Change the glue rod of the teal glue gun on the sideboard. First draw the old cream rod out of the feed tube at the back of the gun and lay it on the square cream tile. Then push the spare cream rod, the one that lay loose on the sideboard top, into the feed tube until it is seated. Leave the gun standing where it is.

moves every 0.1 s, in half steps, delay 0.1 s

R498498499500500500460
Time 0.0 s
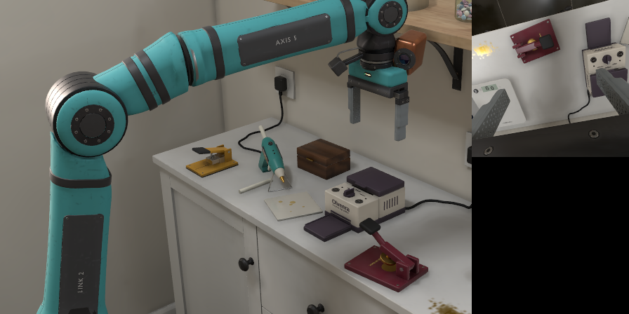C524 R559648596500600500444500583110

R490500512500500500460
R479502531500500500460
R460506559499498498464
R445512584497496495500
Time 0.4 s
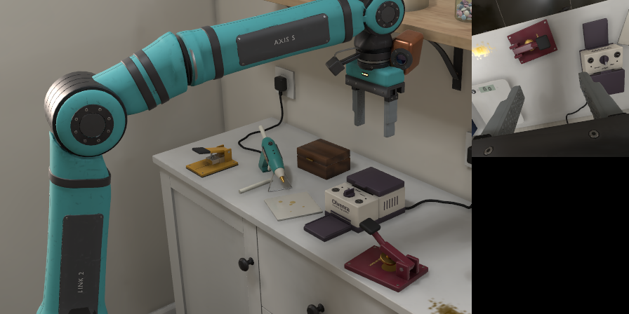C524 R558649599500600500444500583070

R434516600495494495500
R429520605492494491500
R427522604490492491500
R427526604491490489500
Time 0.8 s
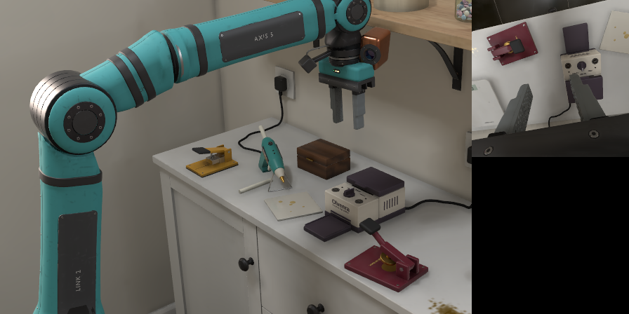C524 R545652619505600495441507580048

R429528605489488487500
R429530603487486486500
R431530603488484484500
R431530603486484484500
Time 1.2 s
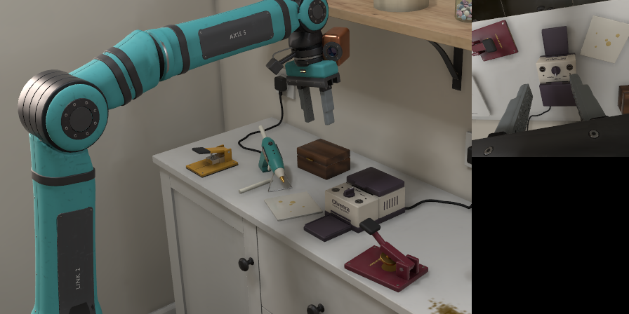C524 R534657635513599489436517575048

R433532604486484484500
R433532604484484483500
R438534603484482483500
R439534603483482481500
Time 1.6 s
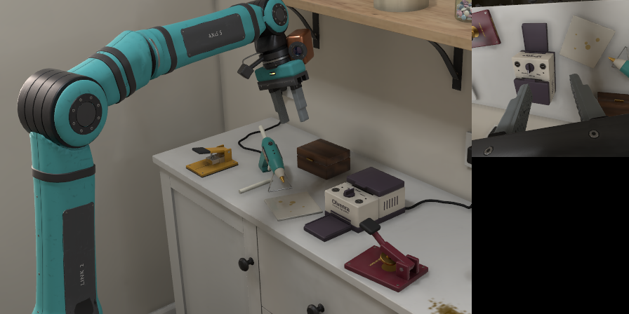C524 R521664656526594480431533565048

R441534604483480481500
R443534606483480481500
R445534607481480480500
R447534608481480478500
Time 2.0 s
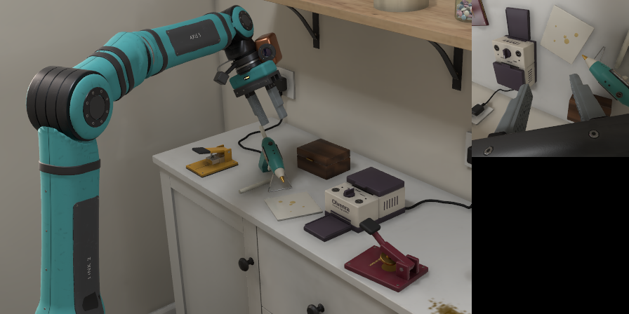C524 R513670673539589474429546553048

R449536608481480478500
R452536609481480478500
R454536610481480478500
R457536608481480478500
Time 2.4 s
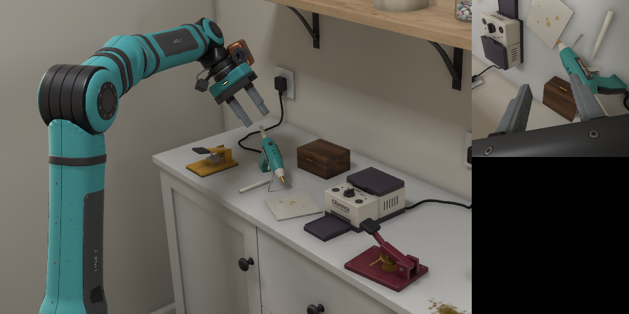C524 R504676693554579469431562538048

R463532600483482481500
R472530585484484483500
R481524565487486486500
R489518545492490491500
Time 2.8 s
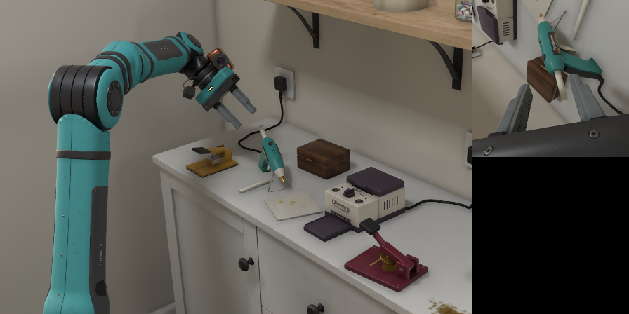C524 R498683710566568467436573523048

R495510524495494495500
hold
hold
R499498498
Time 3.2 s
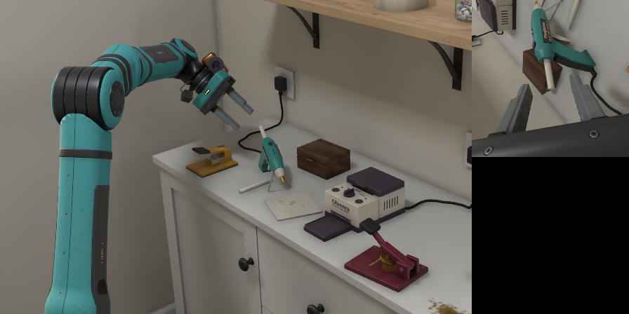C524 R497685715569565468437576518048

hold
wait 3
R500494494
hold
hold
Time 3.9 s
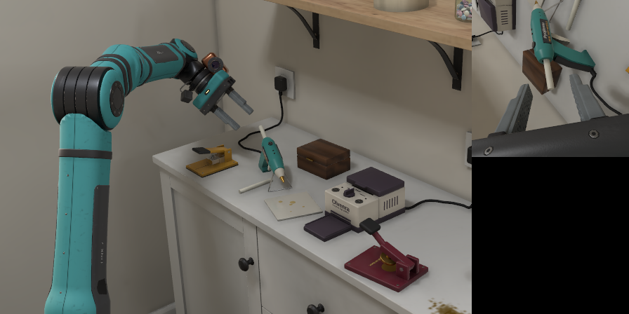C524 R497685715569565468437576518048

hold
R501496498
hold
R503498497500500500473
R518510488
R535524481
R549536474
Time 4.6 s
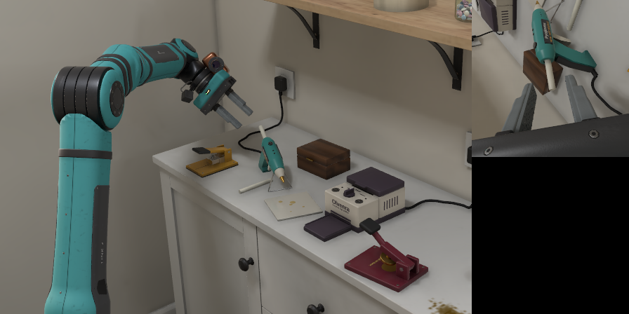C524 R499686714569565468437576518021

R551540473500502500500
R542534477
R530524483
R515510490
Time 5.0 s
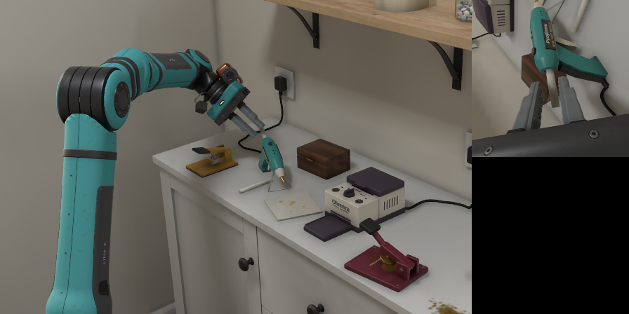C524 R506692710569565467437576519021

hold
hold
hold
R499498498502500501485
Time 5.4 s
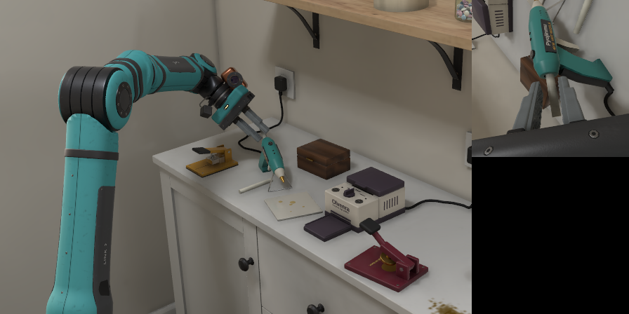C524 R508694710569565467437576519021

hold
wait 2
R500496500
R496490513500500500497
R491482531500500500497
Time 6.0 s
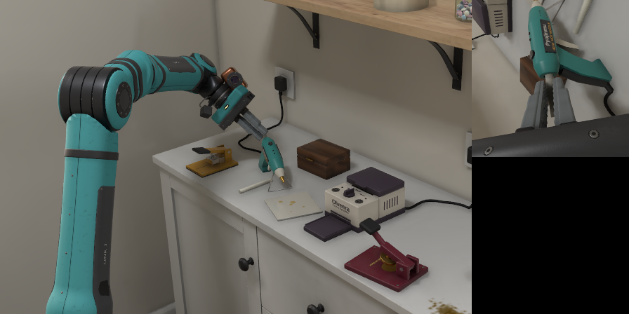C524 R508694710569565467437576519009

R487474546500500500497
R485470554500500500497
R485470552501500498497
R487470544498498499497
